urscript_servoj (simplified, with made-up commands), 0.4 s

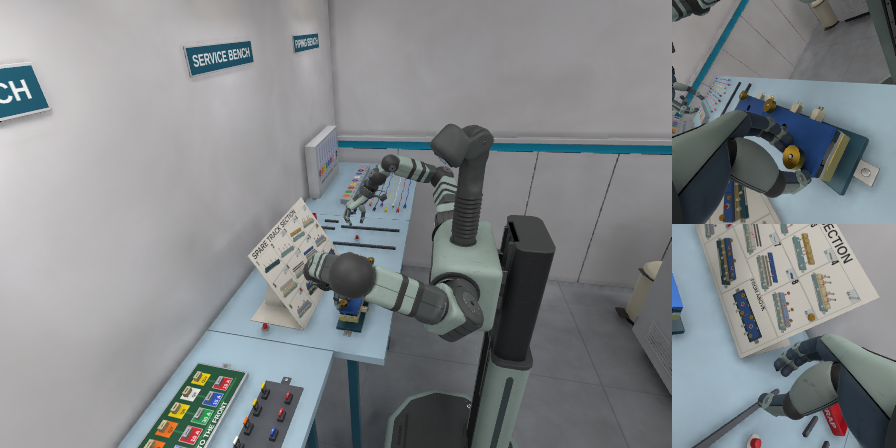R joints 165 82 39 112 71 -15 -82, 433 -371 146, 0 0 -100, 90 43 0, 32, tips 13 17 105, 20 61 105, 5 62 105, -8 34 55. L joints 133 28 44 113 13 -39 -99, 388 43 84, 0 0 -100, 34 94 0, 35, tips 13 -15 104, 20 -63 105, 6 -63 105, -9 -34 55. Torso joints 672. Base. Camera 143 886 842, 25 -84 -48, -97 -25 -6
right: servoj([2.8856, 1.4260, 0.6864, 1.9596, 1.2464, -0.2564, -1.4257])
right: rq_move(153)
right: set_thumb([0.013, 0.017, 0.105])
right: set_index([0.020, 0.061, 0.105])
right: set_middle([0.005, 0.062, 0.105])
right: set_ring([-0.008, 0.034, 0.055])
left: servoj([2.3261, 0.4829, 0.7603, 1.9801, 0.2321, -0.6875, -1.7257])
left: rq_move(144)
left: set_thumb([0.013, -0.015, 0.104])
left: set_index([0.020, -0.063, 0.105])
left: set_middle([0.006, -0.063, 0.105])
left: set_ring([-0.009, -0.034, 0.055])
set_torso([0.672])
set_base([0.000, 0.000, 0.0000])

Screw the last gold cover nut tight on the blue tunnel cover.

right: rq_move(154)
right: set_thumb([0.012, 0.016, 0.105])
right: set_middle([0.005, 0.063, 0.105])
right: set_ring([-0.008, 0.034, 0.056])
left: servoj([2.3221, 0.4784, 0.7595, 1.9757, 0.2255, -0.6935, -1.7417])
left: rq_move(201)
left: set_thumb([0.014, -0.031, 0.101])
left: set_index([0.019, -0.056, 0.104])
left: set_middle([0.005, -0.055, 0.103])
left: set_ring([-0.009, -0.034, 0.053])
